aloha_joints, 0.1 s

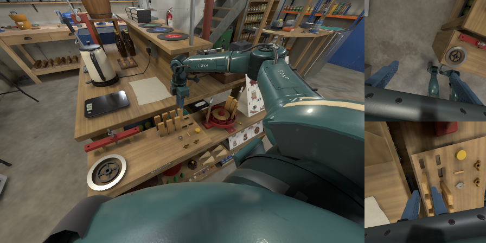R joints 95 52 -106 82 -85 78 -54, 524 -333 148, 0 0 -100, -99 12 0, 26. L joints 132 49 -115 80 -65 103 -152, 482 332 408, 0 0 -100, 0 -100 0, 110. Torso joints 368. Base. Head -35 46. Camera 95 -46 556, 56 -40 -72, -58 -82 0
[2.308, 0.856, -2.009, 1.396, -1.139, 1.792, -2.657, 1.00, 1.653, 0.900, -1.846, 1.424, -1.487, 1.369, -0.944, 0.23, 0.368, 0.000, 0.000, 0.000, -0.614, 0.808]

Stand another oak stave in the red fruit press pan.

[2.308, 0.856, -2.009, 1.395, -1.138, 1.793, -2.658, 1.00, 1.648, 0.896, -1.846, 1.417, -1.487, 1.366, -0.948, 0.23, 0.368, 0.000, 0.000, 0.000, -0.614, 0.808]
